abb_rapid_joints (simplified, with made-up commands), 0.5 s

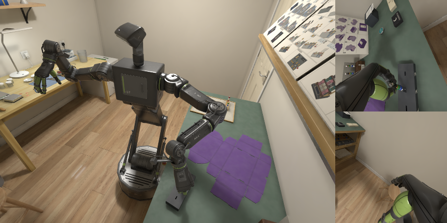R joints -25 68 82 128 94 -110 18, 256 -440 342, 0 0 -100, 100 0 0, 96, tips 15 -12 123, 21 106 124, 4 106 125, -13 107 122, -28 104 102. L joints 82 60 -92 95 60 -83 56, 485 394 100, -37 15 -92, -87 -41 28, 4, tips 15 -37 124, 24 -56 125, 7 -56 125, -10 -43 56, -22 -42 51. Torso joints 447. Base. Camera 904 384 835, -78 -16 -60, -25 97 6
T_ROB_R: MoveAbsJ [-25.3,68.2,82.2,128.5,93.5,-110.5,18.1], v10, fine, tool0;
T_ROB_R: g_MoveTo 96.0;
T_ROB_R: Set_thumb [14.9,-12.0,123.1];
T_ROB_R: Set_index [21.1,105.7,124.2];
T_ROB_R: Set_middle [3.9,106.3,125.3];
T_ROB_R: Set_ring [-12.5,106.7,121.6];
T_ROB_R: Set_little [-28.2,104.4,102.2];
T_ROB_L: MoveAbsJ [82.0,60.5,-92.4,94.9,59.6,-83.2,55.8], v10, fine, tool0;
T_ROB_L: g_MoveTo 3.7;
T_ROB_L: Set_thumb [15.1,-37.5,124.0];
T_ROB_L: Set_index [24.3,-56.1,124.8];
T_ROB_L: Set_middle [6.9,-56.1,125.0];
T_ROB_L: Set_ring [-9.9,-42.8,56.1];
T_ROB_L: Set_little [-21.8,-41.7,50.9];
Set_torso [447.2];
Set_base [0.0,0.0,0.0];

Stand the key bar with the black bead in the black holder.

T_ROB_L: MoveAbsJ [79.8,67.0,-92.2,107.3,49.3,-78.0,66.0], v100, fine, tool0;
T_ROB_L: g_MoveTo 0.0;
T_ROB_L: Set_thumb [17.0,-49.3,120.0];
T_ROB_L: Set_index [22.2,-48.2,121.8];
T_ROB_L: Set_middle [6.2,-50.3,122.3];
T_ROB_L: Set_ring [-10.0,-42.9,56.0];
T_ROB_L: Set_little [-21.1,-40.9,51.4];
Set_base [-0.2,0.0,0.0];
